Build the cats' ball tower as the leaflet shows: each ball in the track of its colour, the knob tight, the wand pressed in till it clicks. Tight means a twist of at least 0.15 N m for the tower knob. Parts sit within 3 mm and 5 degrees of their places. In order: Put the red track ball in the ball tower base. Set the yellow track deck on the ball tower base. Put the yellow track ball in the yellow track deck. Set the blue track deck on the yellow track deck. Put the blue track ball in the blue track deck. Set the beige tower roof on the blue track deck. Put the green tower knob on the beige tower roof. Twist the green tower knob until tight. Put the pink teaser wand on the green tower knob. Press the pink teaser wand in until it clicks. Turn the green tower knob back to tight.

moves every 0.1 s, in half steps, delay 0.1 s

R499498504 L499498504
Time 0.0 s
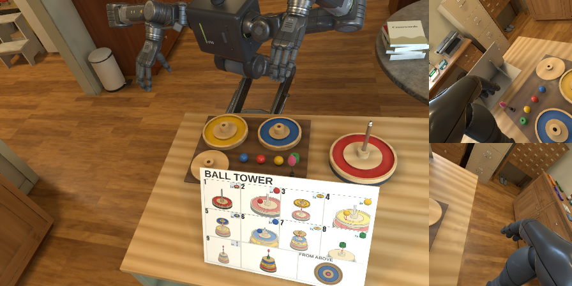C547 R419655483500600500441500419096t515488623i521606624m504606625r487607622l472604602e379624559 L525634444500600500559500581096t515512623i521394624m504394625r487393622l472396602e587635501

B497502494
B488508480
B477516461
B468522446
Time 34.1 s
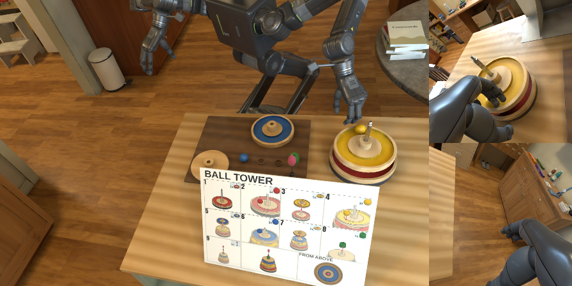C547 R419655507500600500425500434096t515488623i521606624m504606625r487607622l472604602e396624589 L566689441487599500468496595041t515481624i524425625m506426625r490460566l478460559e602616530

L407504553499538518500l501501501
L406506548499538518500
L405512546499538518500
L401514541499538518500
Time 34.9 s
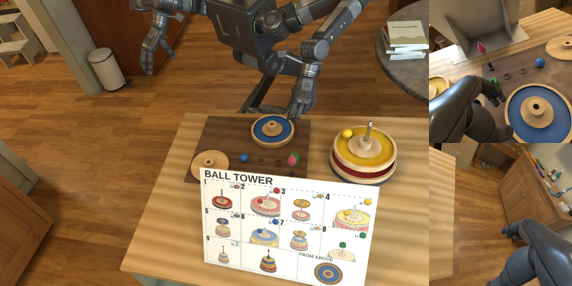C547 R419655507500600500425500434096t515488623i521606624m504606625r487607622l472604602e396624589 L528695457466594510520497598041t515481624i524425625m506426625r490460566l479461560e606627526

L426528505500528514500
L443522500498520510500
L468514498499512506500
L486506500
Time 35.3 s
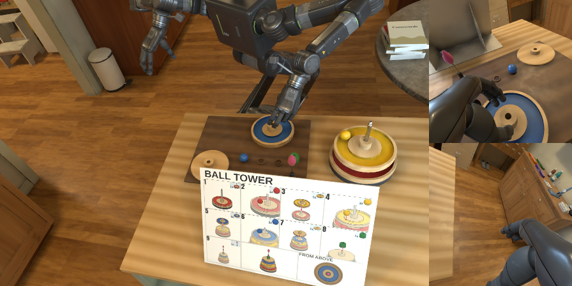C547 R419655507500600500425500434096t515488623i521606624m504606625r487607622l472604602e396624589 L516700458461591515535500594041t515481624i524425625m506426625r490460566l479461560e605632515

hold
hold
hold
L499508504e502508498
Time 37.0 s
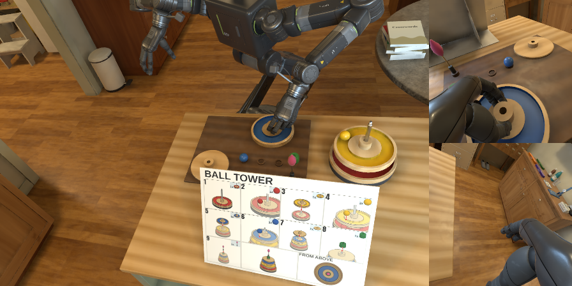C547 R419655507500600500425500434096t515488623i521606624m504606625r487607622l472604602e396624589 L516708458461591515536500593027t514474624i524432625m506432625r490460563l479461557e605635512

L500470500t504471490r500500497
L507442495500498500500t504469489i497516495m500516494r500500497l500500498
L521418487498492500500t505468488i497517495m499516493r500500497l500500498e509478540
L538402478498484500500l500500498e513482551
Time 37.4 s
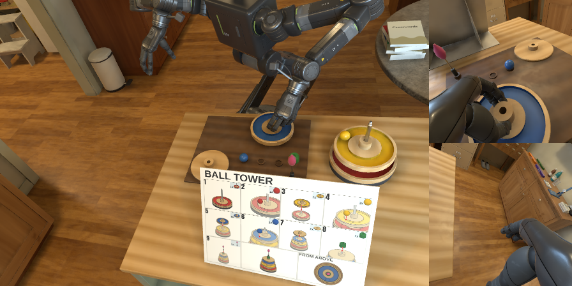C547 R419655507500600500425500434096t515488623i521606624m504606625r487607622l472604602e396624589 L517701457461591515535500594026t514473624i524432625m506432626r490460560l479460554e605632517

L552398469500474502500r500499498l500499498
L564400461500468502500
L569408455500464500500
L573412452500464500500r499499499l500499499
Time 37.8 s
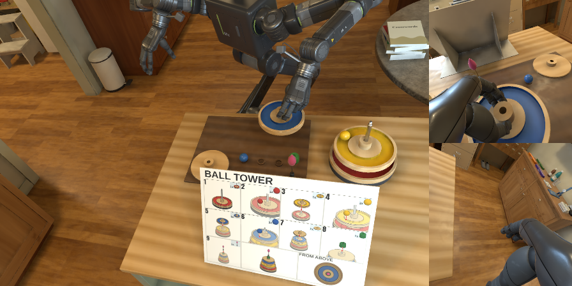C547 R419655507500600500425500434096t515488623i521606624m504606625r487607622l472604602e396624589 L527682450458591507517500599026t515473624i524432625m505433625r491459558l479459552e607628527

L578420451500464500500
L582426448500464500500
L585432446500464500500r500499499e499496504
L587440442500464500500e501508492
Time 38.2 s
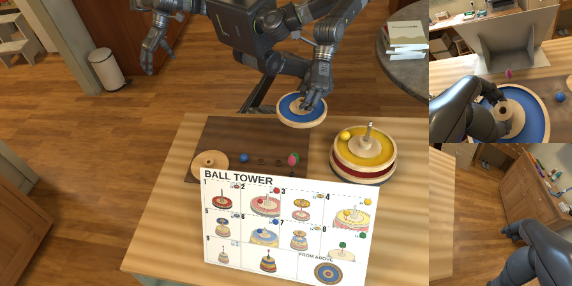C547 R419655507500600500425500434096t515488623i521606624m504606625r487607622l472604602e396624589 L543667439458591497492500600026t515473624i524432625m505433625r490459557l478458551e607624531

L592448439500464500500e498504486
L596462438500464498500
L596472438498464498500
L594486437498464498500
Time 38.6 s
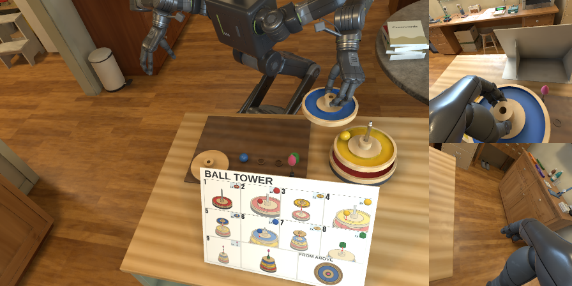C547 R419655507500600500425500434096t515488623i521606624m504606625r487607622l472604602e396624589 L562658426460591487468499595026t515473624i524432625m505433625r490458556l478458551e606624528

L590500441498466500500
L576510450500472500500
L555512465498480500500
L532510479498488498500
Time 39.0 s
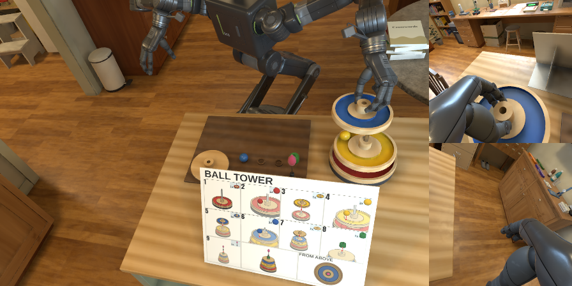C547 R419655507500600500425500434096t515488623i521606624m504606625r487607622l472604602e396624589 L579659415463591479449499586026t515473624i524432625m505433625r490458556l478458551e604623522

L514504492498494498500
hold
L497496504
hold
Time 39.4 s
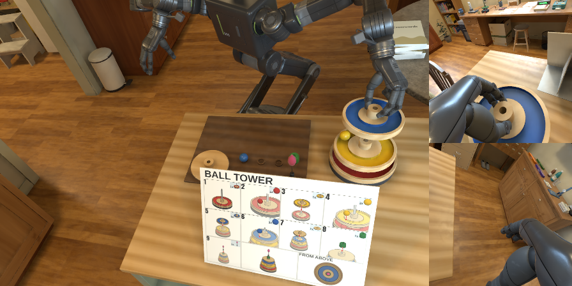C547 R419655507500600500425500434096t515488623i521606624m504606625r487607622l472604602e396624589 L582660412465591477445500584026t515473624i524432625m505433625r490458556l478458551e604623522

hold
L498496502500500498500
L497498504501500496500t503469488r500499500
L497498504501500496500
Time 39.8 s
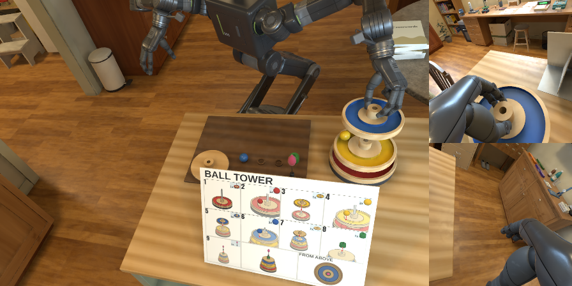C547 R419655507500600500425500434096t515488623i521606624m504606625r487607622l472604602e396624589 L582660413466591477445501584026t515473624i524432625m505433625r490458556l478458551e603623522

L497498504501500496500
L497498504501500496500
L497502504501500496500
L497508504
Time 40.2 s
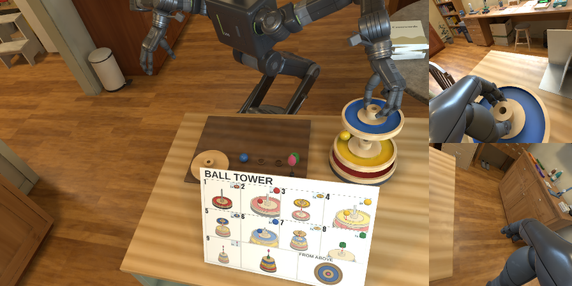C547 R419655507500600500425500434096t515488623i521606624m504606625r487607622l472604602e396624589 L582661413469592478445502584026t514473624i524432625m505433625r490457556l478458551e603622522

L499514504
L500518502
L500524502
L498536502
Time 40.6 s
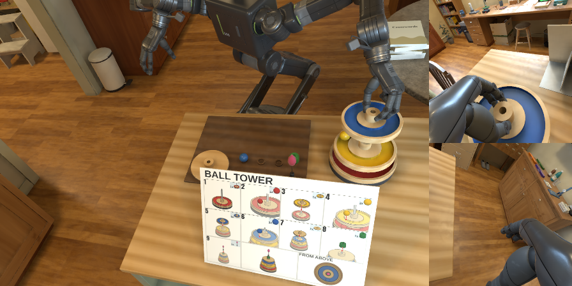C547 R419655507500600500425500434096t515488623i521606624m504606625r487607622l472604602e396624589 L582665413469592478445502584026t514473624i524432625m505432625r490457556l478458551e603623521

L497552504
L499560504
L499560504
L498548502
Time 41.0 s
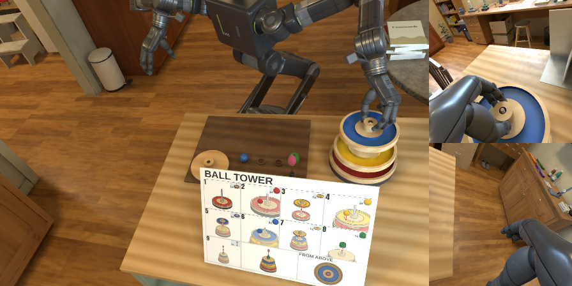C547 R419655507500600500425500434096t515488623i521606624m504606625r487607622l472604602e396624589 L582677413469592478445502584026t514473624i524432625m505432625r490457556l478458551e604625521

L498534502t503476492i498513496m500513495
L498518502t501492498i499505499m500504498
Lt500501500i500499500m500499500
Lt500501500i500499500
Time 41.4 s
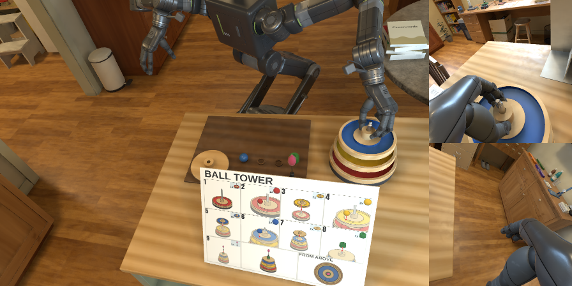C547 R419655507500600500425500434096t515488623i521606624m504606625r487607622l472604602e396624589 L582682413469592478445502584029t514475624i524430626m505431625r490457556l478458551e604626520

Lt500501500i500498500m500498500
L500500502t500502500i500498500m500498500
Lt501506500i500495500m500494500r500501501l500501501
L500498502t501509500i500493500m501491500r500502504l501502503
Lt501507500i500495500m501495500r500501503l500502505
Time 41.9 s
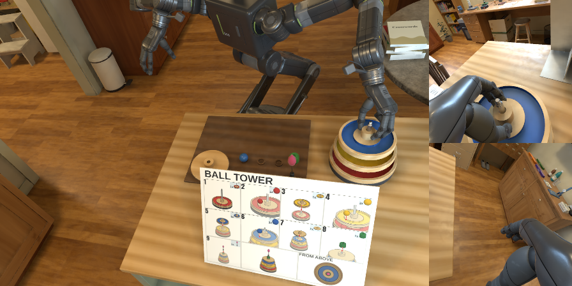C547 R419655507500600500425500434096t515488623i521606624m504606625r487607622l472604602e396624589 L582682413469592478445502584041t514481624i524425626m505424625r490458558l478460552e604626520

Lt501503500r500501507
L500488502r500501505
L500470502r500501505l501500502
L484454497t500499501i500502500m500501500l501500504
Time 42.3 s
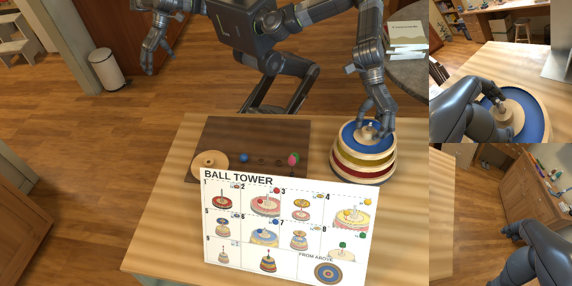C547 R419655507500600500425500434096t515488623i521606624m504606625r487607622l472604602e396624589 L582680413469592478445502584046t515484624i524422626m506423625r490460565l478461557e604625520

L455444490498504498500t501491499i499505499m500504499r500500501l501500502
L424448482499512494500t500498500i500503500m500502500l500500502
L403456477501520492500t500495499i500504499m500503499
L390466477502526490500t501486497i499508498m500508498r500499498l500500498
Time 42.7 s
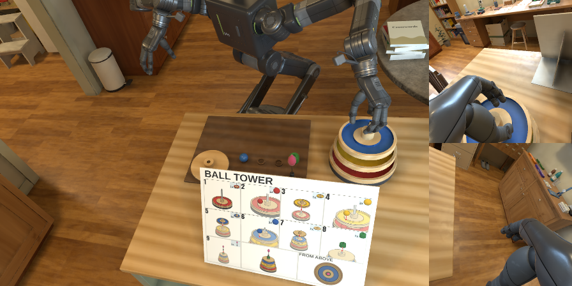C547 R419655507500600500425500434096t515488623i521606624m504606625r487607622l472604602e396624589 L572672410470593479450503586039t515479624i524426625m506425625r490460566l479461559e602624517

L384472479500530488500t500498500i500501500m500501500r499500500l501500500
L383480485500534488500t500493499i500503500m500503500r500500499l500500499e470506442
L382490491500534488500t499508502i501496501m500497501r500500501l500500501
L382500500500534488500r500500501
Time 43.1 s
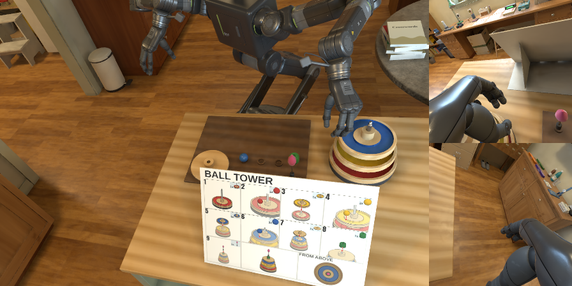C547 R419655507500600500425500434096t515488623i521606624m504606625r487607622l472604602e396624589 L546667406475596487472506596027t516472623i524430625m506430624r490460565l479461559e595624503

L383510506500534488500
L386520512502534488500
L387528517502534490500
L392538524500532490500
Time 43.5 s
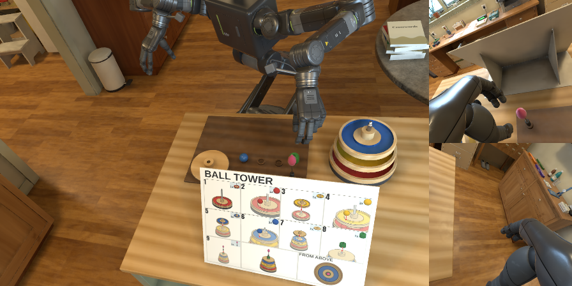C547 R419655507500600500425500434096t515488623i521606624m504606625r487607622l472604602e396624589 L524671408481598493495506600036t515479625i524427625m506427625r490460566l479461559e589630491

L397546531500532488500e465522455
L404554536500534488500e462512461
L410558541500534488500e463500469
L415568546500534490500e460494473
